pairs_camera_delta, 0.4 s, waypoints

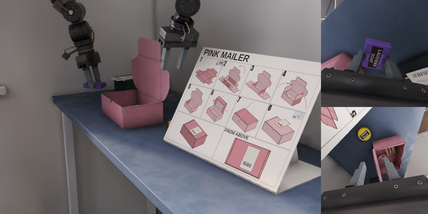R 35 -129 1256, -19 81 55, -90 8 -43, 45. L -260 -93 1610, 24 95 18, 30 -25 92, 52. Base. Camera 406, -1 -97 -26

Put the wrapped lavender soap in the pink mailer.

R: position x=+3 y=+0 z=+0 rotation rx=+0.1 ry=+0.2 rz=+0.2 grip=-5 | L: position x=+49 y=+2 z=-76 rotation rx=+0.4 ry=+24.6 rz=+6.6 grip=-3 | base forward=+0 left=+0 turn_left=+0.0
